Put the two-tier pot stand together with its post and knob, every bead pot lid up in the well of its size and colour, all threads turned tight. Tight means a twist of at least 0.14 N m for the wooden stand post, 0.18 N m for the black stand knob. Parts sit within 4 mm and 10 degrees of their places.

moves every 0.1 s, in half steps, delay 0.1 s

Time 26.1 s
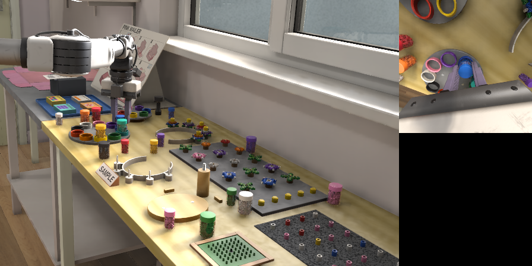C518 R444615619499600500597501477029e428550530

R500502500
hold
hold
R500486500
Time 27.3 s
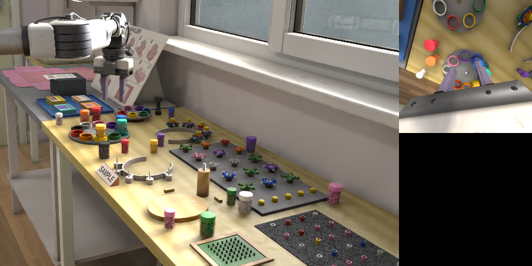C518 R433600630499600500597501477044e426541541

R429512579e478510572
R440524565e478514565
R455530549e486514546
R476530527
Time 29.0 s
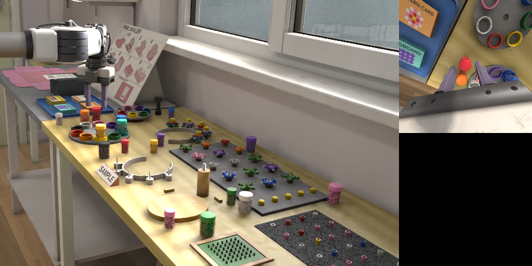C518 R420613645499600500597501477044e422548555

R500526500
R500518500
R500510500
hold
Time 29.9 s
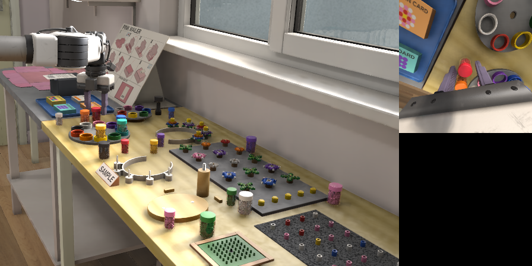C518 R420617645500600500597501477034e421551555

hold
hold
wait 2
R500486500e500486503
R500468500e501478498
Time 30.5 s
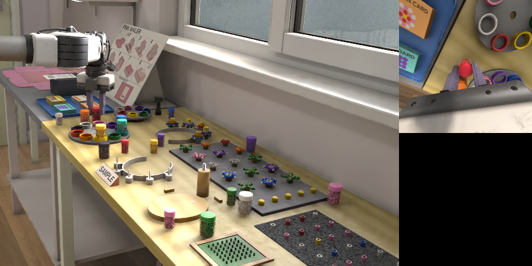C518 R420616645499600500597501477029e422550555

R501446498e503472497
R501432496e502466494
R498430480e508464478
R495442462499500502500e513470462
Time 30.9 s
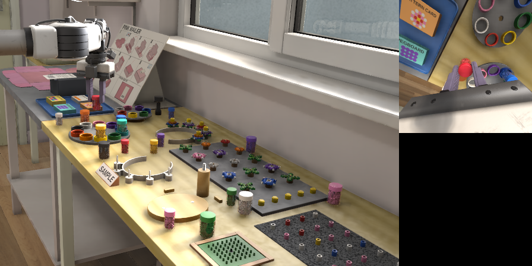C518 R420603643500600500597500477029e422543553

R493462435e521480440
R490480414e524486419
R486498399e524496404
R487510392e519502400
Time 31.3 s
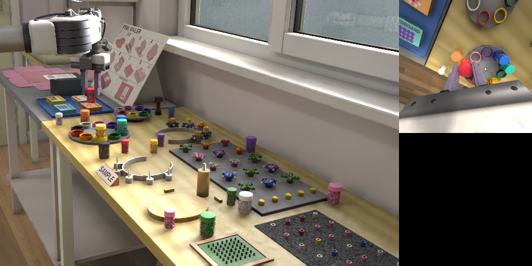C518 R418598627499600500597501477029e427540537

R487516389e513506398
R486520393e507510395
R488528413e502516414
R492534437e499516438
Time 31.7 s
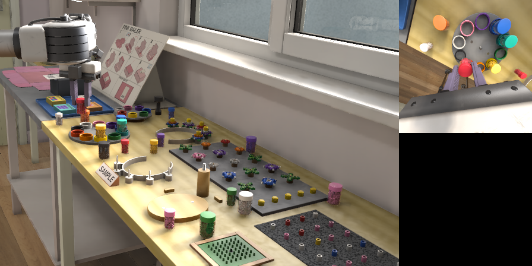C518 R415602605499600501597501477029e429542516

R496534466
R497530487
R498520499
R500514500
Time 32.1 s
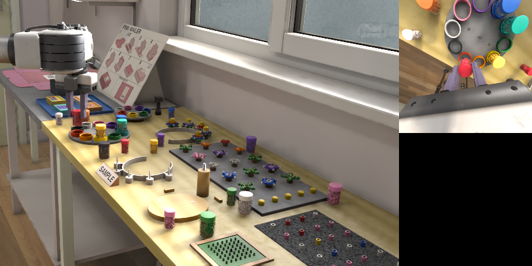C518 R414608601499600500597501477029e429545512

R502508501
hold
hold
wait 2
R498506499
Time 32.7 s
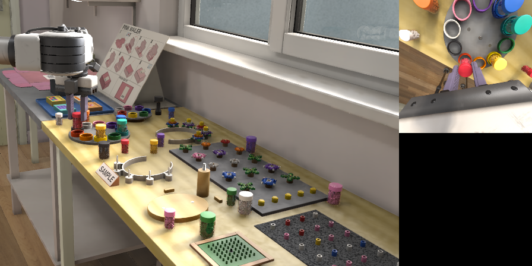C518 R414609601499600500597501477029e429545512

R496514499
R497518500
R500518500
R500516500
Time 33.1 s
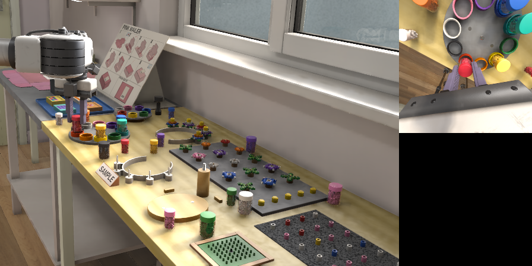C518 R414612601499600500597501477029e429547512

R500516500
R500512500
R500506500500500500510
R500502500
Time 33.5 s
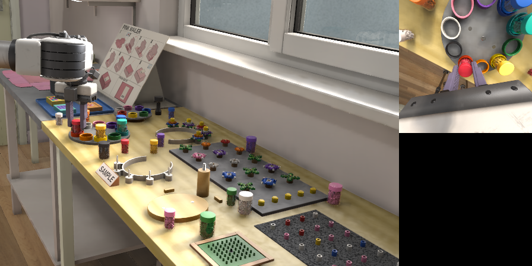C518 R414615601499600500597501477029e429549512

hold
hold
hold
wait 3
R500488500
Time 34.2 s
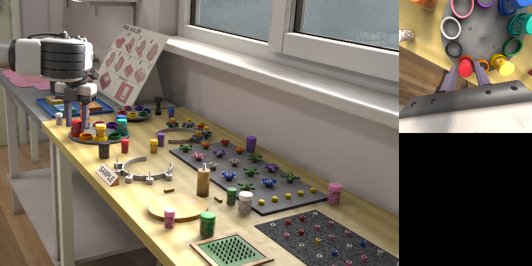C518 R414615601499600500597501477039e429549512

R501472498e501480496
R504452495
R506440489500500500505
R517442475
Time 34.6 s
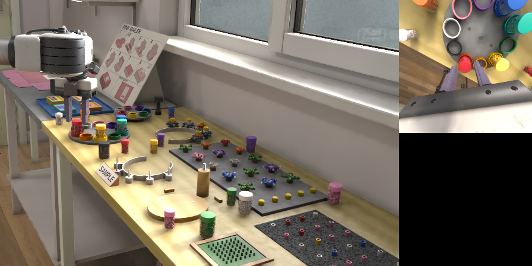C518 R414608600499600500597501477039e429544511

R531452455e492472452
R546472434e487482433
R557488420e483496417
R560500413e478506413
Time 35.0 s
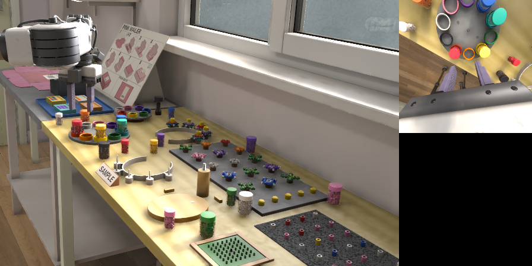C518 R424599587499600501597501477044e426540497

R562508411e473502416
R560512413
R558514416
R548520431
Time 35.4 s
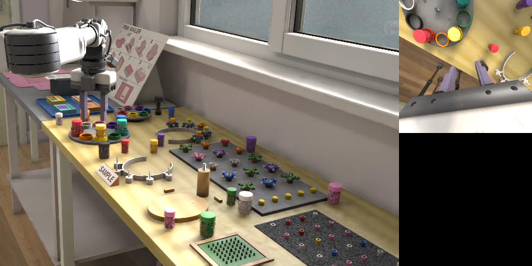C518 R435601571499600501597501477044e420542480

R537528448
R520530472
R505528491e501506496
R500522500
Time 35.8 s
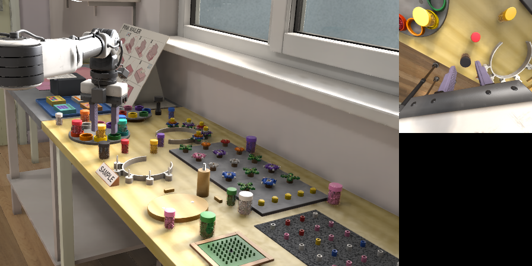C518 R441606562499600501597502477044e417545475

R502512501
R500508500
hold
hold
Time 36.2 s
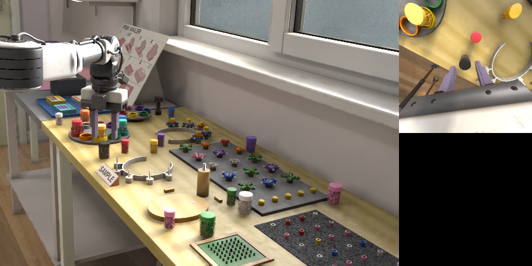C518 R441609562499600501597501477044e418546475

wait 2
R500510500
R499520502
R499530502
R500534500
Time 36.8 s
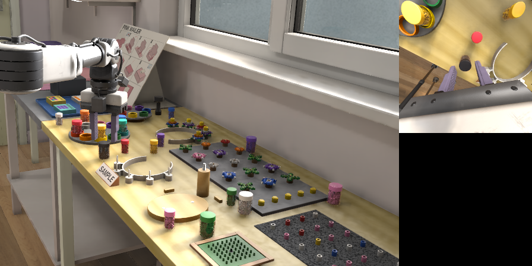C518 R441613562499600500597501477044e418548475

R498530499
R500520500
hold
hold
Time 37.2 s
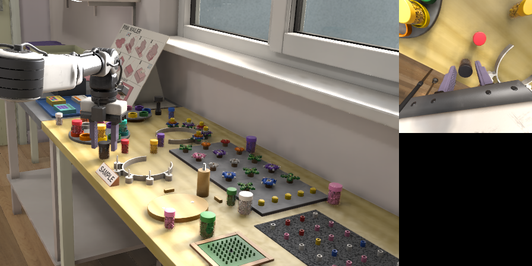C518 R441617562499600501597501477044e418551475

R500500500497500500480
hold
R500500500500500500500
hold
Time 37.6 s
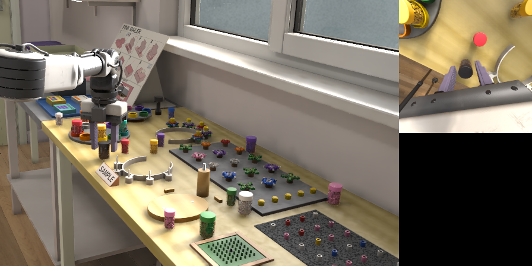C518 R441617562499600499597501477044e418550476

hold
hold
hold
hold
R500488500
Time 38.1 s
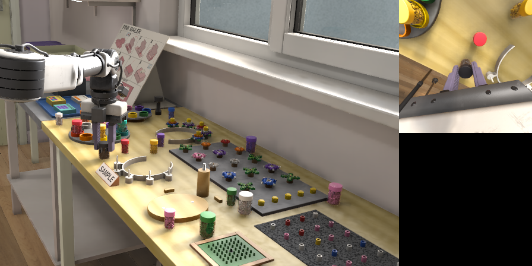C518 R441617562499600500597501477029e418551476

R500474500
R497454507e503470503
R491440518
R476442542
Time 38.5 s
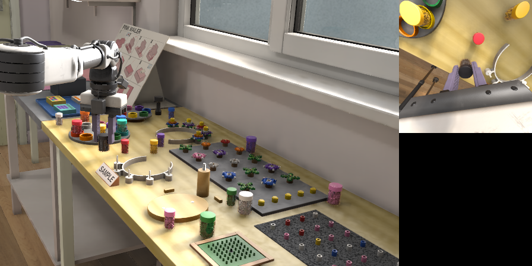C518 R440608564499600500597501477029e418545477

R461452564
R452464582e528478567
R447474588e530484578
R447480591e527488584
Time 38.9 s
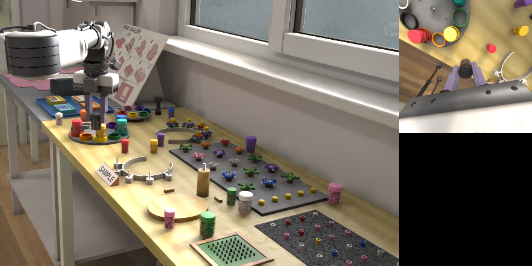C518 R429599582499600499597501477029e424541490

R447484591e524490589
R446488592e519492588
R447490591e514490591
R449500585
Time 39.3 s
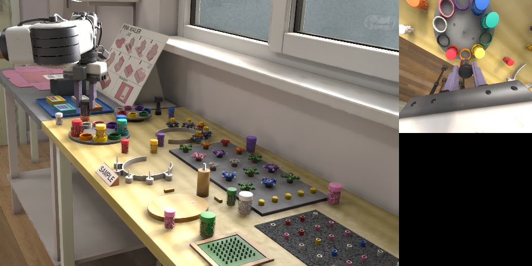C518 R419597599499600499597501477029e428539509

R454514576
R466534555
R481546533
R491542514
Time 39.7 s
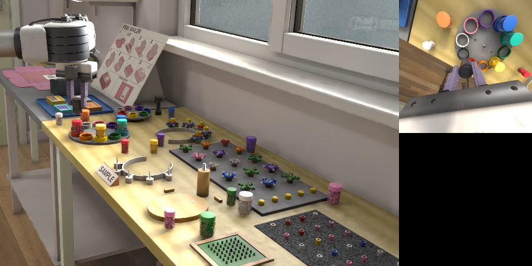C518 R412603611499600499597501477029e429543523

R499532504e500510503
R500522500
R501514498
R500506500
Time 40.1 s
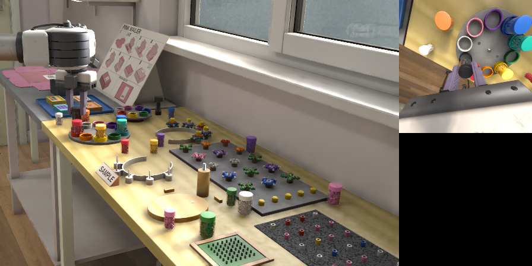C518 R412609611499600499597501477029e429545523

R500502500
hold
hold
R500500500
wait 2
R502508501
R500514503
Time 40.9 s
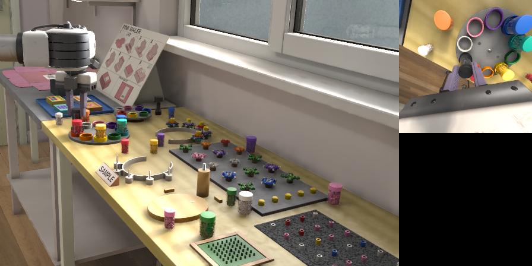C518 R412609611499600499597501477029e429545523

R500518503502500501500
R500518500
R501518498
R500516500
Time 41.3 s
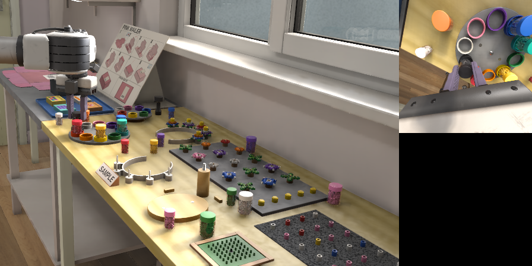C518 R412613612498600500597502477029e429548523

R500512500
R500508500500500500510
hold
hold
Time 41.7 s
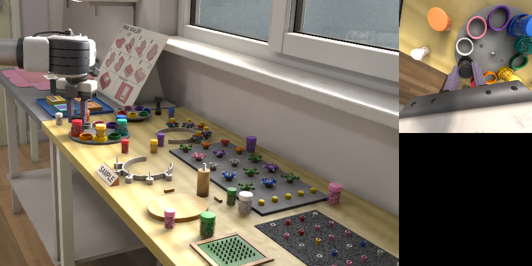C518 R412615612498600500597502477029e429549523

hold
hold
hold
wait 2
R500488500500496500500
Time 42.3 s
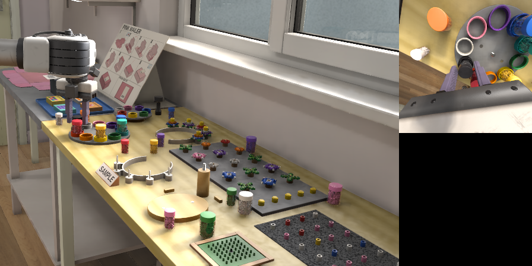C518 R412615612498600500597502477039e429549523

R499474502500490500500
R499460507501482498500
R501454518500474500505
R503458538500470500500e497472536
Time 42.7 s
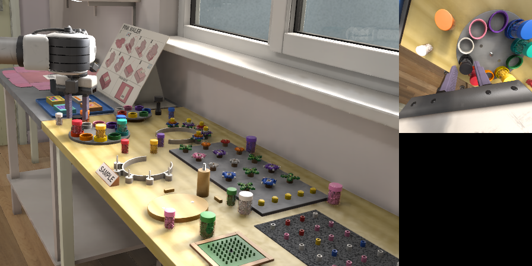C518 R412609613499600501599501487039e429546525

R500466557498470499500
R500478577498470499500
R502488587500470500500
R501504575501474498500
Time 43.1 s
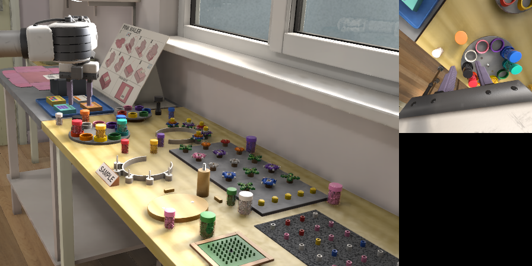C518 R412603626499600499600501509044e427543540

R500518554501482498500
R500526528501490498500e493506525
R502528510
R502520501
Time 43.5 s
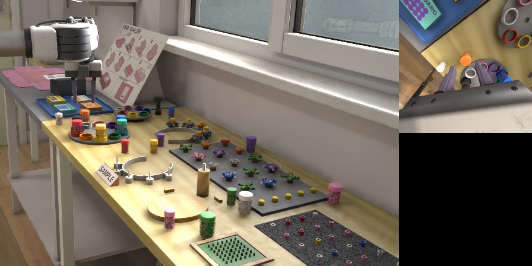C518 R412607636499600500598501521044e425544547

R500514500
R500508500
hold
hold
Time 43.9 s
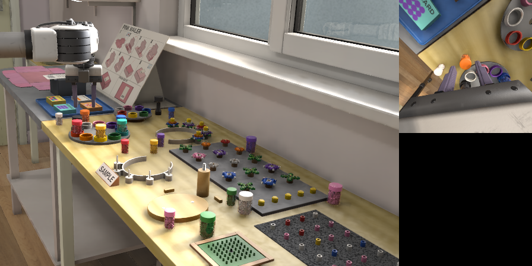C518 R412609636499600500598501521044e425546547

hold
R500500500
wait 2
R500508500499500502500
R500518500
R502530501
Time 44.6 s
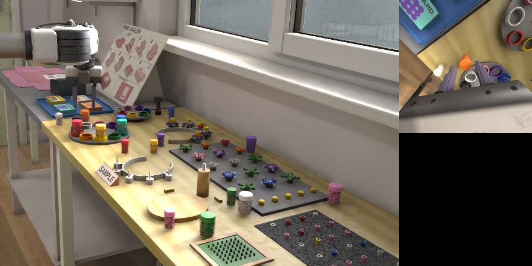C518 R412611636499600499598501521044e425547547

R500532500502500501500
R500528500
R500518500
R500510500
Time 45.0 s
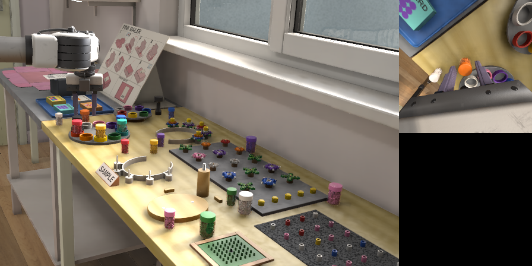C518 R412617636498600500598502521044e425550547

hold
hold
R500498500500500500480
hold
hold
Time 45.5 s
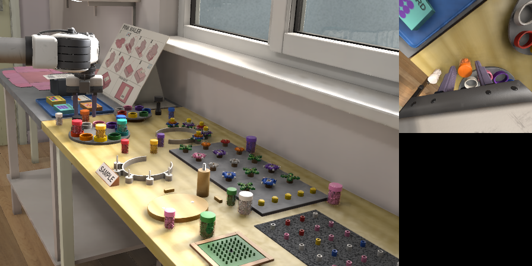C518 R412617636498600500598502521044e425551547

hold
hold
hold
hold
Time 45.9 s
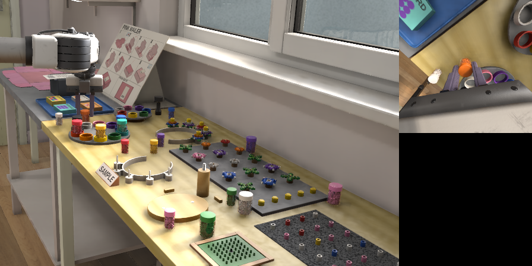C518 R412617636498600500598502521029e425551547

hold
R500488500500498500500
R500474500500494500500
R502454491500486500500e503470493
R505442481500478500500
R511442460500476500500
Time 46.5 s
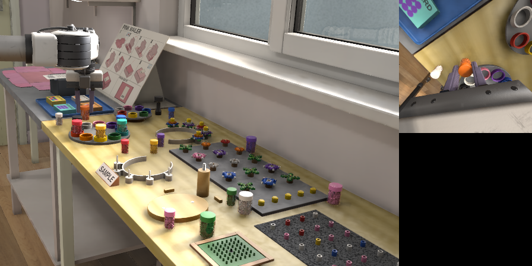C518 R413608634498600500595502530029e425545545

R516452436500476500500
R520462415500476500500
R521470404500476500500e513478405
R525478399497476500500
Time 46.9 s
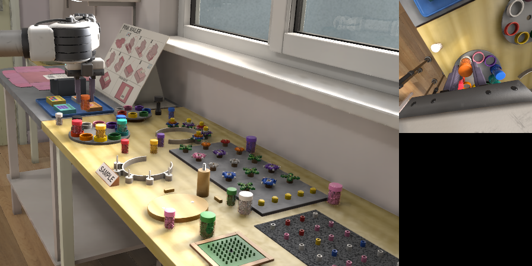C518 R416600620499600501590501545029e429541528

R525486399497476500500
R521500407499476502500
R519514420500478500500
R514530444500480500500e494514447
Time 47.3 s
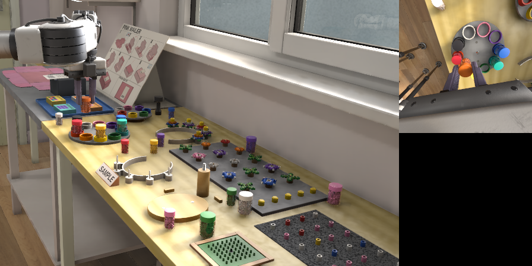C518 R421598600498600500580501560029e428542508

R508544468499484502500e496516466
R503542487
R499534494500498500500
R500522500
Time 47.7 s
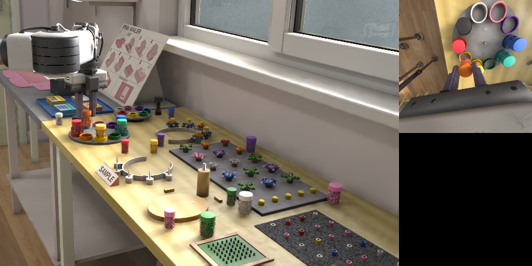C518 R422606594498600500575502567029e428546504

R500512500
R499506502
R500504500
R500502500
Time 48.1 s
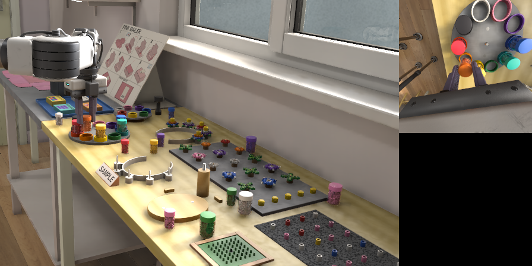C518 R422609594498600500574501567029e428547504

hold
hold
R500506500498500499500
R499512502
R499518502
